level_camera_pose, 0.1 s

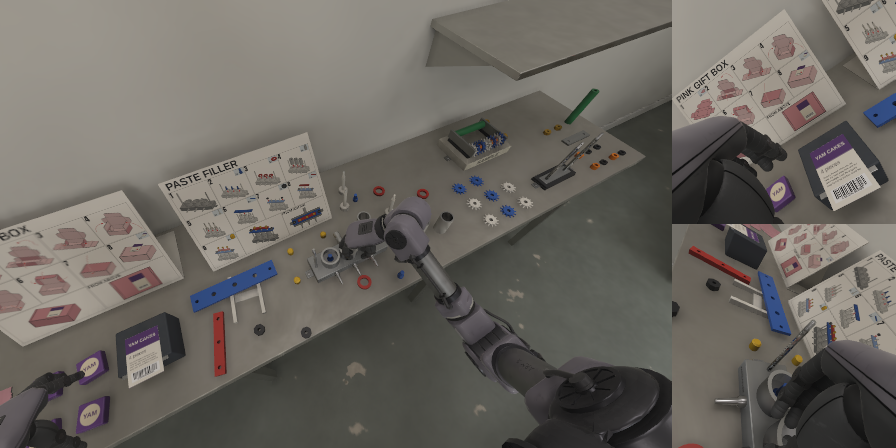R 60 676 320, -1 100 0, -99 -1 13, 21, tips 15 28 124, 22 64 125, 5 65 125, -11 40 66, -27 38 59. L -455 560 -34, 0 100 0, 56 0 -83, 96, tips 15 12 123, 26 -105 124, 5 -106 125, -16 -106 122, -40 -102 103. Base. Head -34 58. Camera 776, 0 85 53, 100 0 0
R515669330499600500401499513021t500500500i500500500m500500500r500500500l500500500 L386640241500600500556500417096t500500500i500500500m500500500r500500500l500500500 B500500500 E500500

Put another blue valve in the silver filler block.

R527669328499600499401499486021l500500501
